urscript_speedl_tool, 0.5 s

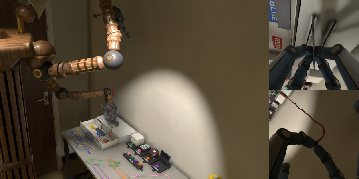R -99 236 1620, 31 78 55, 69 -58 43, 4, tips 0 -11 163, 116 0 177, 0 12 163, -116 0 177. L -142 1143 1953, 22 96 -19, -12 22 97, 3, tips 0 10 178, 11 -2 179, 0 -12 178, -10 0 178. Base. Camera 1277, 2 38 92, 100 -6 0

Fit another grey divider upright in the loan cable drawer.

speedl(in_tool([0.000, 0.000, 0.000, 0.00, 0.00, 0.00]), a=5) # right
rq_move(255) # right
set_thumb([0.000, 0.000, 0.000]) # right
set_index([0.000, 0.000, 0.000]) # right
set_middle([0.000, 0.000, 0.000]) # right
set_ring([0.000, 0.000, 0.000]) # right
speedl(in_tool([0.082, -0.089, 0.012, -0.27, -0.17, -0.95]), a=5) # left
rq_move(255) # left
set_thumb([0.000, 0.000, 0.000]) # left
set_index([0.000, 0.002, 0.000]) # left
set_middle([0.000, 0.000, 0.000]) # left
set_ring([-0.001, -0.003, 0.001]) # left
set_base([0.000, 0.000, 0.000])
